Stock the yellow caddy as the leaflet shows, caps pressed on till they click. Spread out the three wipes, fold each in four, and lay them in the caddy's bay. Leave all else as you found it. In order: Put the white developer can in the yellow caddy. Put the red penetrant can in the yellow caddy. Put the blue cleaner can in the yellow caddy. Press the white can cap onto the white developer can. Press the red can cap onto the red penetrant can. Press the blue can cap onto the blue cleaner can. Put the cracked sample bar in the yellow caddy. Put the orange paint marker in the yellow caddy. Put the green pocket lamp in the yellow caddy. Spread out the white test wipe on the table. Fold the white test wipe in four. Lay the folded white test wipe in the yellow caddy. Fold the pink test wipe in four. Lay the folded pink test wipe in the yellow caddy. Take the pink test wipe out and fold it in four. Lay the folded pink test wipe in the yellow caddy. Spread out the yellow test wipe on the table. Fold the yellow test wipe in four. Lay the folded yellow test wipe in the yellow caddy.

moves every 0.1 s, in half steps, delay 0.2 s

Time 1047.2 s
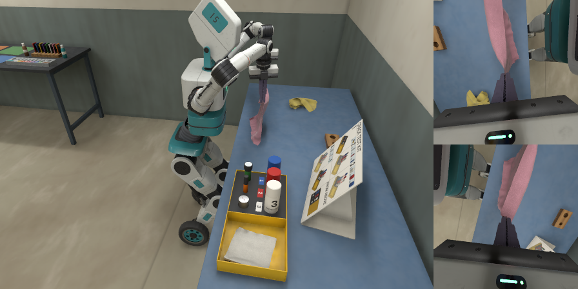C535 R556664578505600503600494501002e509603516 L566664638505600496402505518002e551613713

R529518494 L528518496
R525516496499500497500 L524514495500500496500
R518512497 L518512497
R508504498 L510506499
hold
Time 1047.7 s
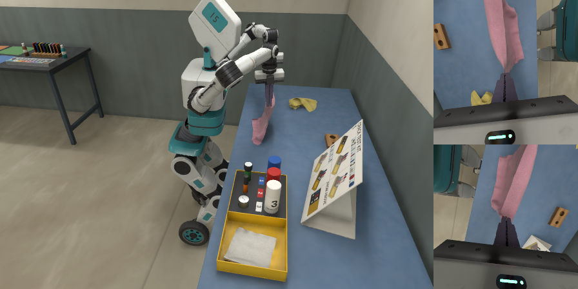C535 R563669577508600502600492501002e512605516 L573669636508600495402508518002e552614712

hold
R500500500
L498498499
R495494501 L495494501
R489488503 L489486503
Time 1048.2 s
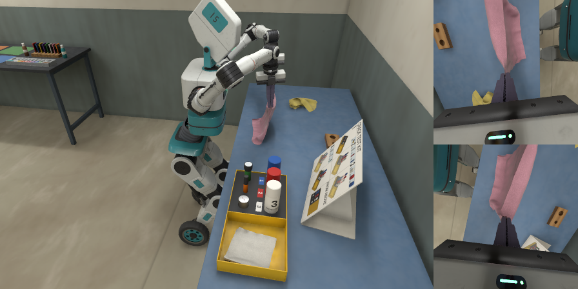C535 R564669577509600502600491501002e512605516 L574669636508600495402509518002e553614712

R480478502501500503500 L482478503501500503500
R475470504 L476472505500500504500
R473466503501500503500 L472468504500500504500
R470466503500500504500e481486505 L471466506501500503500
R472466504500500504500 L471466506502500504500
